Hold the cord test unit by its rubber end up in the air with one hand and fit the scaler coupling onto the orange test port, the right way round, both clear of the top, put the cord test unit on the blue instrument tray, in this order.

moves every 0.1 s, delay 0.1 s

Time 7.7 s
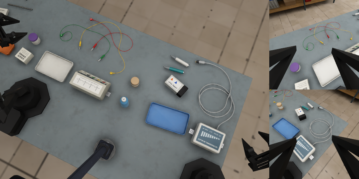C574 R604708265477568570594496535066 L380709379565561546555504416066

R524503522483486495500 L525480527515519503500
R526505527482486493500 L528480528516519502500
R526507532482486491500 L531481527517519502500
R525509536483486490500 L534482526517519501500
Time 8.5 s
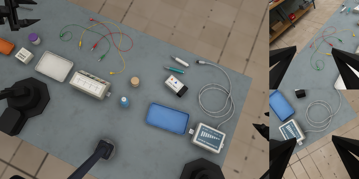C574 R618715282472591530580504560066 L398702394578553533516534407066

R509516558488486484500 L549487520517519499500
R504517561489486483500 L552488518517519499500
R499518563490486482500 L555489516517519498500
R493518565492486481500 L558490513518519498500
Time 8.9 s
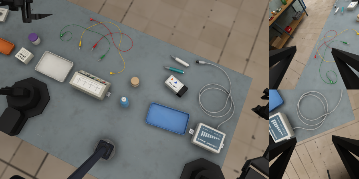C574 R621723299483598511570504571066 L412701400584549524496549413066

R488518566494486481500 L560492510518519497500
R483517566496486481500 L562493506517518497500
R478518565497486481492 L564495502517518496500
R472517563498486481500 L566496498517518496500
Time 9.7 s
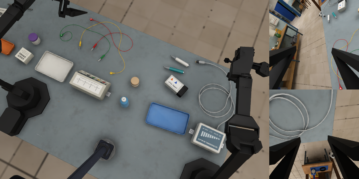C574 R608740337521598497545493589050 L451703403591541503468575442066

R453516551505488483491 L570501478516517494500
R451518548505488484500 L569501474516516493500
R449520545506489485500 L567502470515516493500
R454524541506490488500 L562502468514514493500
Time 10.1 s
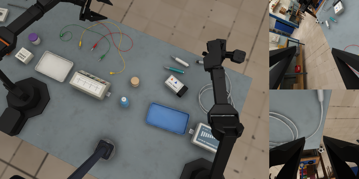C574 R596747350536593501533486594034 L470707398592539493462583460066

R464529537506492490500 L556501469512513493500
R477528530 L547499473510510494500
R490522522 L537496478508508494500
R497510514 L525493485506505495500
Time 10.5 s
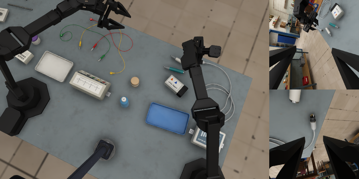C574 R581761363548587509519480596034 L491712387592536482461590480066

R500499510504500499500
L507488497
hold
R500487505
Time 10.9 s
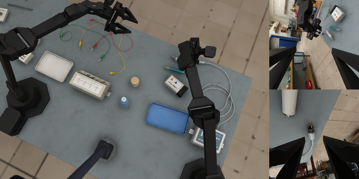C574 R580767365549587509518480596034 L496713383592535479462591484066

R502488504504500500500
R506490503
R510495501504500500500
R513500501
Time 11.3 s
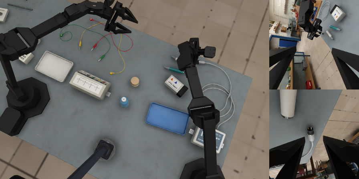C574 R580768366549587509518480596034 L496713383592535480462591484066

R515501501
R514504502504501500466
R511500503503501500500
R508495504
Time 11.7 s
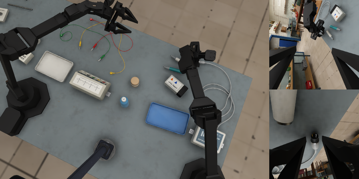C574 R583775364549587509517480596025 L496713383592535480462591484066

hold
hold
hold
R501482503503498500500
R496469504505495501500
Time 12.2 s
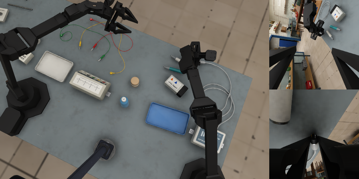C574 R583776365548587510517479596015 L496713383592535480462591484066

R493452505508490501500
R492436508512487500500
R497426514517486498500
R503427518520486496500
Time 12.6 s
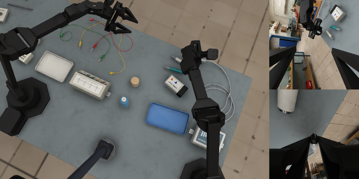C574 R583771365547587515510477597015 L496713383592535480462591484066

R508433522522486494500
R510437524523487493500
R511438525524487493500
R511438524524488493500
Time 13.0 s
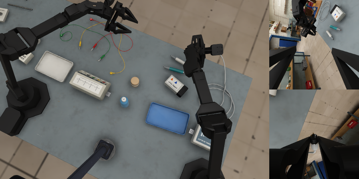C574 R583755372547578541492458590015 L496713383592535480462591484066

R509438523524487493500
R506439522523487492500
R502440521523486492500
R499441519522485493500
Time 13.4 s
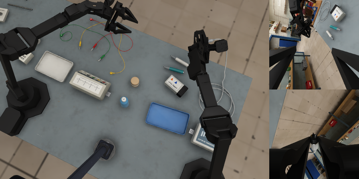C574 R585743379545564562476441577015 L496713383592535480462591484066

R495441516521484493500
R493442514520483494500
R490444512519482494500
R486446509518480494500
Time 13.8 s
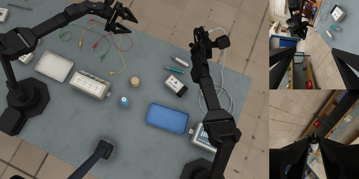C574 R583733384535549580460431560015 L496713383592535480462591484066

R483449506517480495500
R480451502515479495500
R477454499514478496500
R475457495512477496500
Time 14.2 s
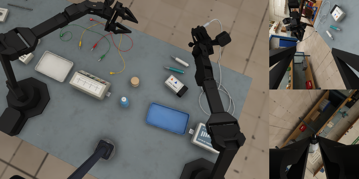C574 R576726387518536591445427540015 L496713383592535480462591484066

R473461491511477496500
R472464488509477496500 L503487499502501497491
R470467484508477497500 L507488497503501497500
R469471480506477497500 L512490494504502496486
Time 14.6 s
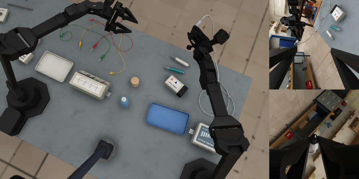C574 R567722385495529595435426519015 L497713383592535480462591485058

R469475476504477497500 L522492487506504496500
R470479473502477498500 L532495480507506495492
R471483470501477498500 L540497474508508495500
R472487467499477498500 L544499470508508494491
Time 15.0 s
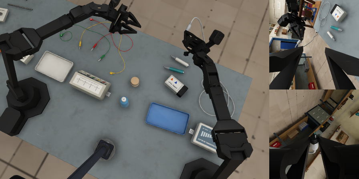C574 R557721380474529592431428504015 L501715381591534478463592489041

R474489464498477498500 L544500467508508494500
R476491461497477498500 L543501466509508494500
R479493457496478498500 L542500465508508493500
R481495455494479498500 L541500464508508493500
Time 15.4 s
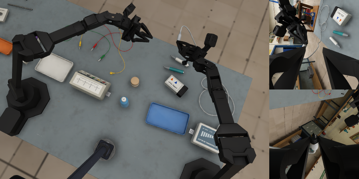C574 R548724370452535580431429490015 L514719372590533473465594499032

R483497454493480497500 L537500464507507493500
R486498455493481497500 L533499466507507493500
R490497462494484498500 L526496471506505494500
R494493471496488499500 L519492479504504495500
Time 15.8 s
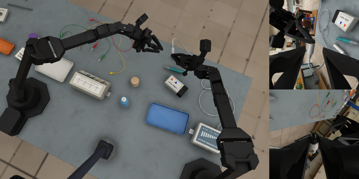C574 R541729356436545563432429482015 L526724361589532467469595509032

R498489482 L512488488
hold
hold
hold
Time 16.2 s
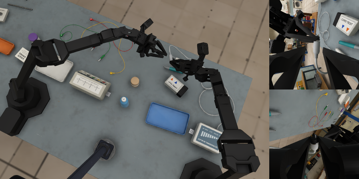C574 R539732349431549553433428479015 L530726356588531465471595512032

L506488500
L511492500501500497500
L517495498500500497500
L521496496
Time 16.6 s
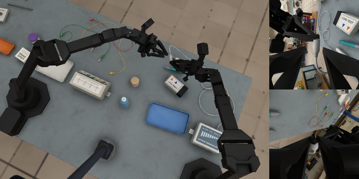C574 R539732348430549552433428479015 L532727356588531465471595512032

L521494493
L519491492
L513488493
hold
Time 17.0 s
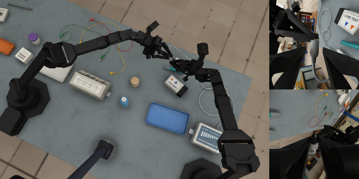C574 R539732348430549552433428479015 L537730355588531465471595511032

hold
L502484499501500497468
L502484499
hold
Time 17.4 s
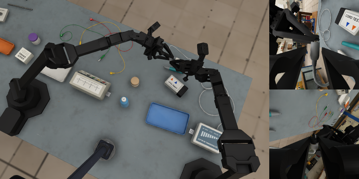C574 R539732348430549552433428479015 L539731355588531465471595512024

hold
hold
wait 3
R502483499503500500512
hold
